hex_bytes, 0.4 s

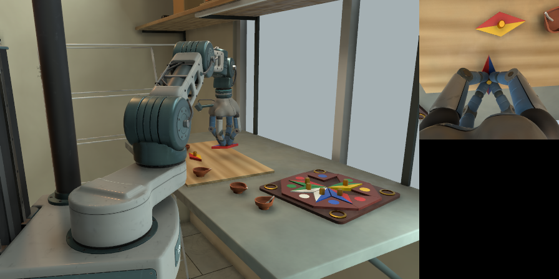R 52 297 1215, 2 100 5, 41 -5 91, 9, tips 0 -15 157, 14 0 157, 0 14 158, -14 0 157. Base. Camera 368, 0 23 97, 100 2 0

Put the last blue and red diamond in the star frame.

3146117E07EA7B7E08FFF800800800800800800800800800800800800800800800
